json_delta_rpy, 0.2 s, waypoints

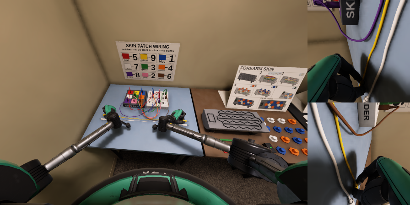R 439 -197 12, -4 -76 -64, 99 -10 5, 0, tips 14 38 124, 16 59 126, 7 44 69, -10 40 61, -21 40 55. L 482 335 12, 9 77 -63, -100 7 -6, 0, tips 14 -38 125, 16 -59 126, 6 -44 69, -10 -40 61, -21 -40 55. Base. Head 0 49. Camera 88 0 619, 64 0 -77, 0 -100 0

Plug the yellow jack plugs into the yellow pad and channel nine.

{"right": {"position": {"x": -1.5, "y": -0.7, "z": -3.2}, "rotation": {"roll": 0.1, "pitch": 0.5, "yaw": -0.1}, "thumb": {"thumb_x": 1.9, "thumb_y": 12.7, "thumb_z": -4.6}, "index": {"index_x": 3.0, "index_y": -16.7, "index_z": -5.9}, "middle": {"middle_x": 0.0, "middle_y": 0.0, "middle_z": -3.0}, "ring": {"ring_x": 0.0, "ring_y": 0.0, "ring_z": -3.0}, "little": {"little_x": 0.0, "little_y": 0.0, "little_z": -2.0}}, "left": {"position": {"x": -1.3, "y": 0.3, "z": -3.3}, "rotation": {"roll": -0.1, "pitch": 0.5, "yaw": 0.1}, "thumb": {"thumb_x": 2.1, "thumb_y": -14.0, "thumb_z": -4.3}, "index": {"index_x": 2.7, "index_y": 15.1, "index_z": -5.4}, "middle": {"middle_x": 0.0, "middle_y": 0.0, "middle_z": -3.0}, "ring": {"ring_x": 0.0, "ring_y": -1.0, "ring_z": -3.0}, "little": {"little_x": 0.0, "little_y": 0.0, "little_z": -2.0}}, "base": {"forward": -0.1, "left": 0.0, "turn_left": 0.0}, "head": {"pan": 0.0, "tilt": -0.1}}
